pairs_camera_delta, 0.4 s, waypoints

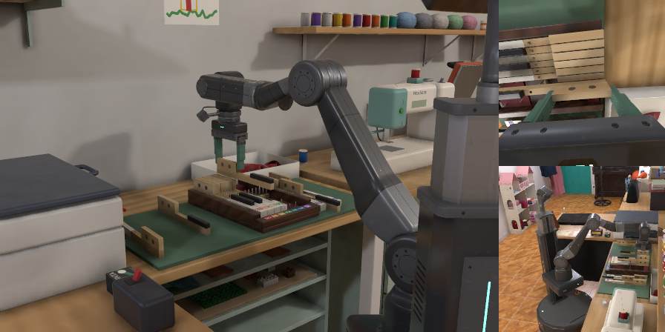R -58 -10 1510, 0 97 24, -65 -18 74, 89. Base. Camera 469, 0 -97 -24

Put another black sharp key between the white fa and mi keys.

position x=+0 y=+9 z=+2 grip=-13 | base forward=+0 left=+0 turn_left=+0.0
